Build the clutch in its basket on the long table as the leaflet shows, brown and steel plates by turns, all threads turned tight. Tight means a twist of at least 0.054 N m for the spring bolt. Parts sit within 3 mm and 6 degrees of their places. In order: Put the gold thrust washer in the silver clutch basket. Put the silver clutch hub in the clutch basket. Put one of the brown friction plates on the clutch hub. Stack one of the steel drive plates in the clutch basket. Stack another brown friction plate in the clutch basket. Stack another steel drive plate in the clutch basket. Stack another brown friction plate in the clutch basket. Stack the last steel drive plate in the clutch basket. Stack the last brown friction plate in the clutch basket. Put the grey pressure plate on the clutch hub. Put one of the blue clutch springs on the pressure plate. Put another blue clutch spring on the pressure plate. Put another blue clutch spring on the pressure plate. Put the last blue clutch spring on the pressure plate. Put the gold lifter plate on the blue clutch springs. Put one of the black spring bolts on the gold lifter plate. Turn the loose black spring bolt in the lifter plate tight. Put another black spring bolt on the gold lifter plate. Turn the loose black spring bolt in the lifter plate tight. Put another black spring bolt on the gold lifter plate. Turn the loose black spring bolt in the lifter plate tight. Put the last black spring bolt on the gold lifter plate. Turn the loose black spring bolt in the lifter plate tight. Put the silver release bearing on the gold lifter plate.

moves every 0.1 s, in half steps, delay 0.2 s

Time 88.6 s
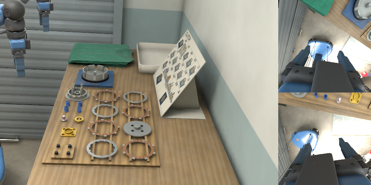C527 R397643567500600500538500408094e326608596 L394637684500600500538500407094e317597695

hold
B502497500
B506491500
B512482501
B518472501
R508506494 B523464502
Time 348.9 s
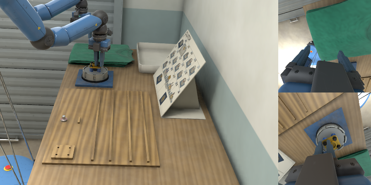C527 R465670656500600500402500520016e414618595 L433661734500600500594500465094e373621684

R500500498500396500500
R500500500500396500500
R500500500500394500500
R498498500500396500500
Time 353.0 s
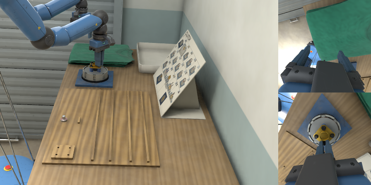C527 R465670655500600500573501568009e414618595 L433661734500600500594500465094e373621684

R500500500500610498497
R500500500500610500500
R502500500500608500500
R502500500500608500497
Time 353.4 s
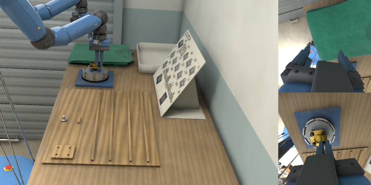C527 R465670655500600500598500480009e414618595 L433661734500600500594500465094e373621684

R502500500500610500497
R502500500500610498497
R502500500500608498497
R502500500500608500500
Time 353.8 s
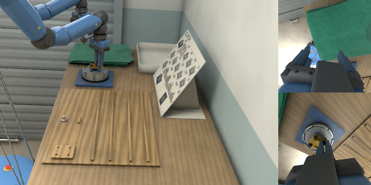C527 R465670655500600500559500420009e414618595 L433661734500600500594500465094e373621684

R502500500500610500500
R502500500500610498497
R502500500500608498497
R502500500500608498500
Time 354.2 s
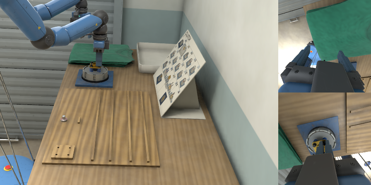C527 R465670655500600500470500405009e414618595 L433661734500600500594500465094e373621684

R502500500500610500500
R502500500500610500500
R502500500500608498500
R502500498500608498500
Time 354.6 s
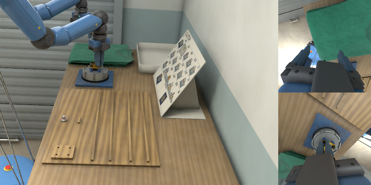C527 R465670656499600500409499458009e414618595 L433661734500600500594500465094e373621684

R502500498500610498500
R502500500500610500500
R500500500500584500500
R500500500500538498500
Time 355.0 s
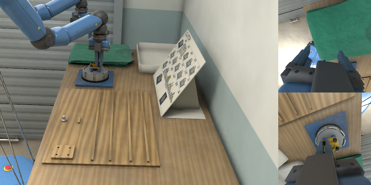C527 R465670656499600500405500530009e414618595 L433661734500600500594500465094e373621684

R500500500500508498497
hold
R500500500500500500500
R500500498500500500497
R500500498500500500497
R500500500500500500497
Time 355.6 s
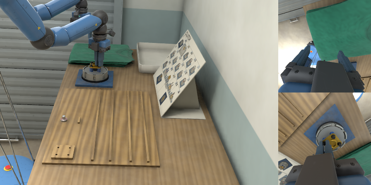C527 R465670656500600500411500546009e413618595 L433661734500600500594500465094e373621684

hold
R500500500500500500497
R500500500500500500497
R500500500500500500497
R500500500500500500510
R500500500500500500506
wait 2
R500498500500476500500
